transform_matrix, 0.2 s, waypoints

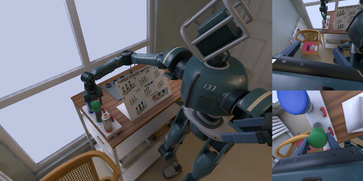R 493 -407 174, 0 -1 -100, -100 4 0, 58. L 261 248 515, 42 -68 -60, -90 -22 -38, 110. Base. Camera 602 356 882, -36 -68 -64, -87 50 -4
right matrix: -0.035 -0.999 0.005 0.493 -0.999 0.035 -0.006 -0.407 0.006 -0.005 -1.000 0.174; gripper: 0.058
left matrix: -0.131 -0.899 0.419 0.261 -0.697 -0.217 -0.683 0.248 0.705 -0.382 -0.598 0.515; gripper: 0.110
base: 0.000 0.000 0.000

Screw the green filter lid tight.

right matrix: -0.508 -0.862 0.001 0.493 -0.862 0.508 -0.008 -0.407 0.006 -0.005 -1.000 0.174; gripper: 0.050
